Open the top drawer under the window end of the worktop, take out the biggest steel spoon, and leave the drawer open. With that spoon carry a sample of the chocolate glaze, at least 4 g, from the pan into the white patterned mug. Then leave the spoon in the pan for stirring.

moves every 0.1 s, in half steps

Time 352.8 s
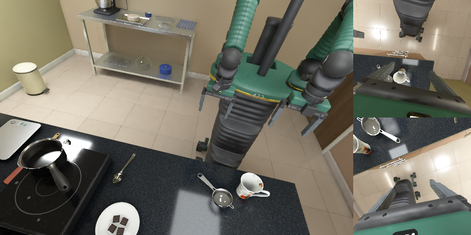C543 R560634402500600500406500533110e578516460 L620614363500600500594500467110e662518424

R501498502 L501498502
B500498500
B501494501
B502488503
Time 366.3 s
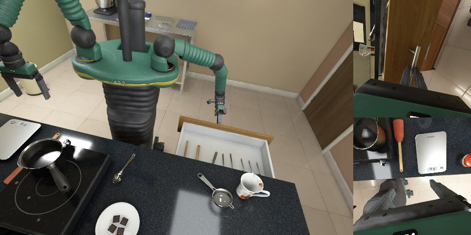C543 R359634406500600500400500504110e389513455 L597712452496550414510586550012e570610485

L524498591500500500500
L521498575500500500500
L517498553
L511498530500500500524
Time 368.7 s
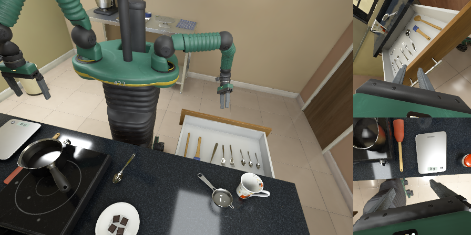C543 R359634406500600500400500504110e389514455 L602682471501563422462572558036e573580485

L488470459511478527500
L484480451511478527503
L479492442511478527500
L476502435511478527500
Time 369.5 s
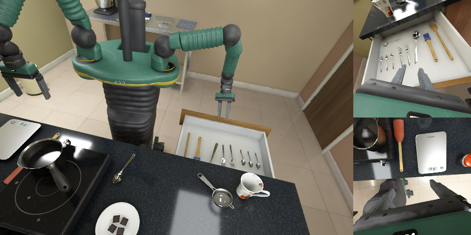C543 R359634406500600500400500504110e389513455 L594682447498575433423541548039e570564459

L473514427511476527500
L474512426513476526500
L473512427513478526500
L473512427510478525500
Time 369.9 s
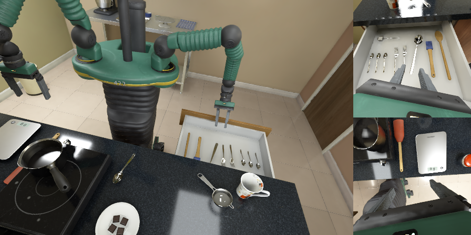C543 R359634406500600500400500504110e389513455 L588686429493580441408518535043e567562447

L475512430510478525500
L477510436510480523503
L483506452508484517500
L488502472506490511500e488504472
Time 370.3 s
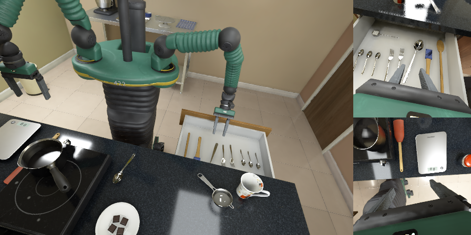C543 R359634406500600500400500504110e389513455 L584688416489583445403502523046e563561437

L493498488
hold
hold
hold
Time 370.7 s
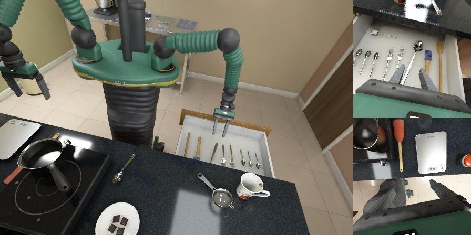C543 R359634406500600500400500504110e389514455 L583688415488583445402501522046e562561435

L498498501498498501500
hold
L498496501500500500500
hold
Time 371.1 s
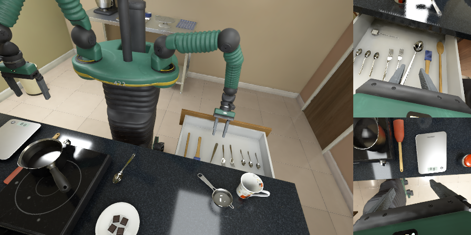C543 R359634406500600500400500504110e389514455 L583689415488583445402500522046e562562435

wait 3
L498498504
hold
hold
L498498501
hold
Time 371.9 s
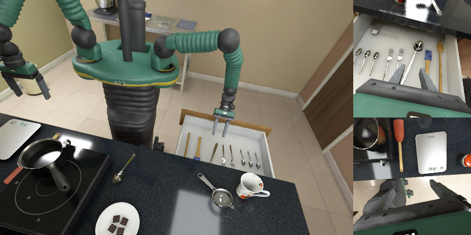C543 R359634406500600500400500504110e389514455 L583689415488583445402500522046e562562435

L497498500
L498506494500502500500
L496520485500506500495
L493542469500512500500
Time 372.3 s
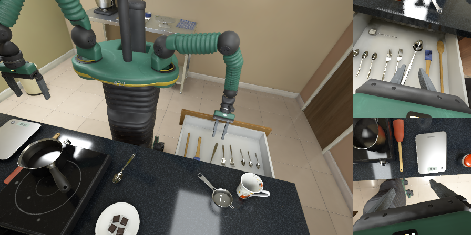C543 R359634406500600500400500504110e389514455 L583692413486583446403500525041e563564434

L491560453499516498495
L490570449499518498500
L490572452499518498500
L491562466500512500500
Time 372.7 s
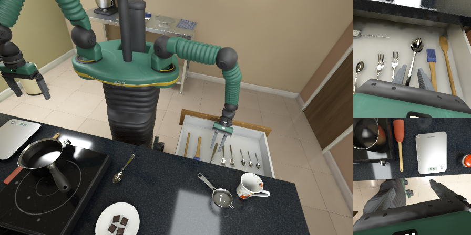C543 R359634406500600500400500504110e389514455 L581708402479582448407500537037e564578430

L495548481500506500500
L498538494
L498530501
L500520503
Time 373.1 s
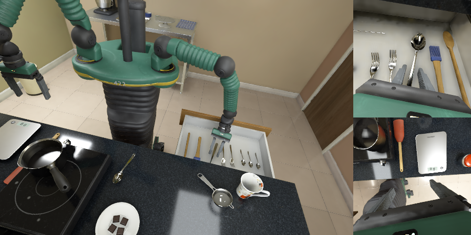C543 R359634406500600500400500504110e389514455 L581716401478582448408499539037e564588429

L500512503
L500504500
hold
hold
hold
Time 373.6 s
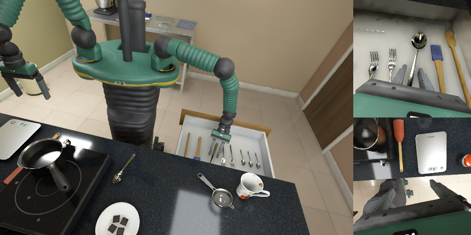C543 R359634406500600500400500504110e389514455 L581718401478583448408500539037e565590430

hold
L500500503
L498502501
L497502502e498506497
Re500500500 L498502501e496508495
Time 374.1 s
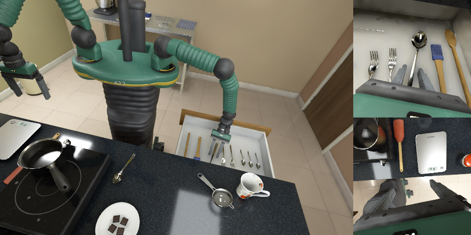C543 R359634406500600500400500504110e389513455 L581718401478582448408500538037e565590429

L498504501
L498496501
hold
hold
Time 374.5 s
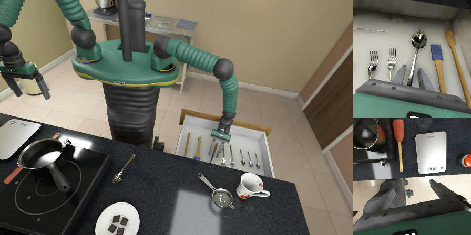C543 R359634406500600500400500504110e389514455 L581718401478583448408500538037e564591429

hold
hold
hold
L498496501499500498463
hold
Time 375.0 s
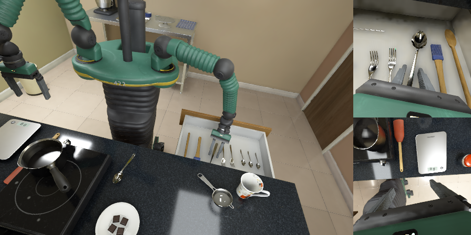C543 R359634406500600500400500504110e389514455 L581718401478582448408500539033e564590429

L498496501500500500500
hold
hold
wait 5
L501490507
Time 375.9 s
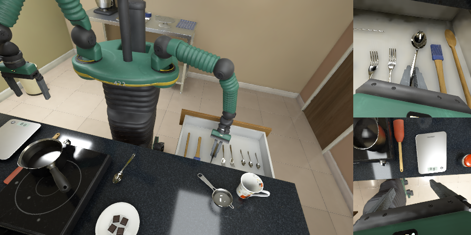C543 R359634406500600500400500504110e389514455 L581718401478582448408500539012e564590429

L501482514
L502468524
R497496502 L502456534
L503444539
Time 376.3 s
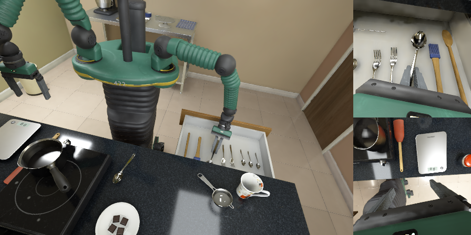C543 R359634406500600500400500504110e389514456 L582713405479583448408500538012e565585431

L503438536
L496424527
L491408517
L485396510
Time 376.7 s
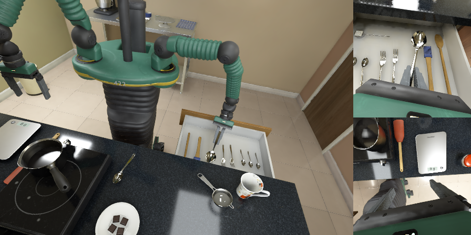C543 R359634406500600500400500504110e389514456 L582698411479583448408501538012e564571433

L483390504e467410493
L483388504
L483386504
L481388505
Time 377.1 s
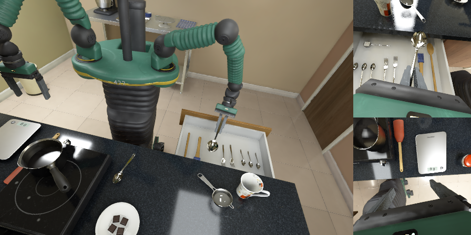C543 R359634406500600500400500504110e389513455 L578675412479583448408501538012e555551433

L480388503
L480392503
L476396502498502501500
L468408498500504500500
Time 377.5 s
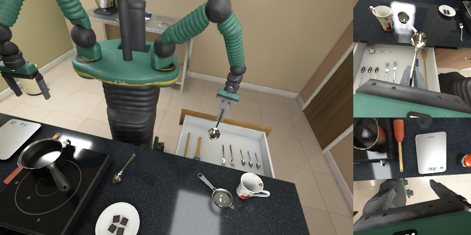C543 R359634406500600500400500504110e389513455 L574652412479583448408501539012e543533437

L459420494500506500500
L451434490503508500500
L443446486503508500500
L432458482502508499500
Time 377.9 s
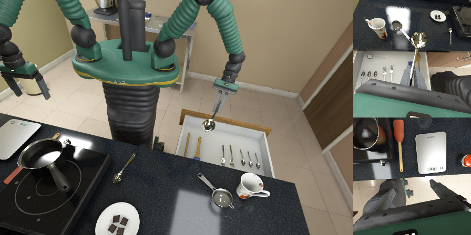C543 R359634406500600500400500504110e389513455 L566640411478584450409501542012e529522442

L423470480502510499500
L414480476503514498500
L409488473503514498500
L406494472503514498500
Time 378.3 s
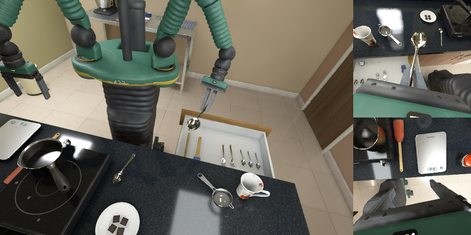C543 R359634406500600500400500504110e389513455 L547635405475586454414502550012e516515448

L406494472503514498500
L406494472503514498500
L408494471503512498500
R500498503 L407494470503514498500
